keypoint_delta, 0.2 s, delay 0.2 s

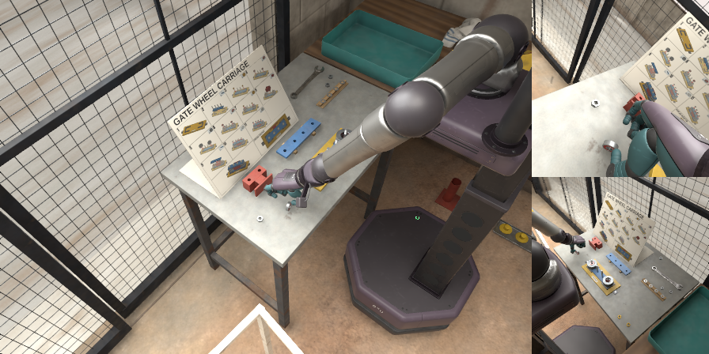R -3 1047 666, 0 100 0, -91 0 42, 28, tips 16 17 107, 16 77 107, 7 43 74, -10 40 66, -21 39 60. Base. Camera 1883, -5 81 59, 100 6 0

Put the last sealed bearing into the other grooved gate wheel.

R496524502506499498497499501t499499500i500500500m500500500r500500500l500500500 B500500500
